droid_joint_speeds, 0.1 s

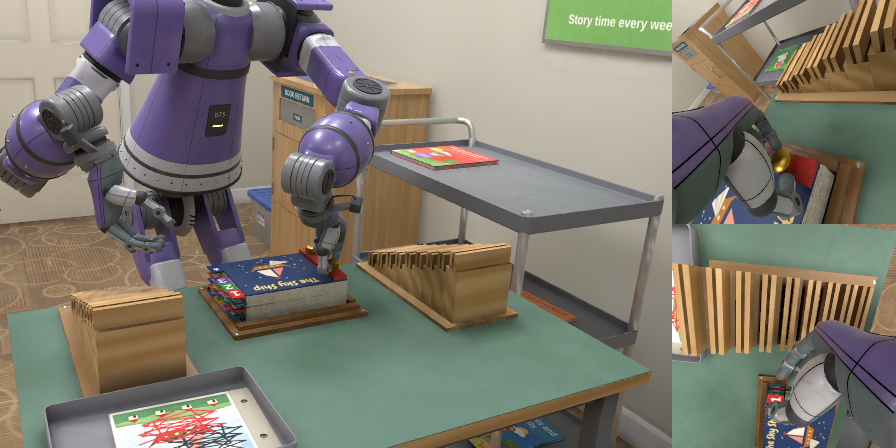R joints 5 36 32 130 67 -99 145, 365 -309 181, 64 65 -42, -30 -30 -91, 28, tips 15 26 125, 21 68 126, 4 69 125, -12 69 121. L joints 90 -5 -94 58 -103 113 9, 434 -13 73, 0 0 -100, 54 -84 0, 19, tips 17 -24 107, 17 -70 108, 6 -44 72, -10 -41 64. Torso joints 458. Base. Camera 1293 -787 538, -70 64 -31, 66 75 4

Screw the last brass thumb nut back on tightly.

[0.01, 0.01, 0.01, 0.02, 0.01, -0.01, 0.02, 0.71, 0.000, 0.000, 0.000, 0.000, 0.000, 0.000, 0.000, 0.000, 0.000, 0.000, 0.000, 0.000, -0.02, 0.17, 0.34, -0.44, 0.81, -0.35, 1.58, 0.81, 0.000, 0.000, 0.000, 0.000, 0.000, 0.000, 0.000, 0.005, 0.010, 0.000, 0.000, 0.000, -0.005, 0.000, 0.000, 0.00]
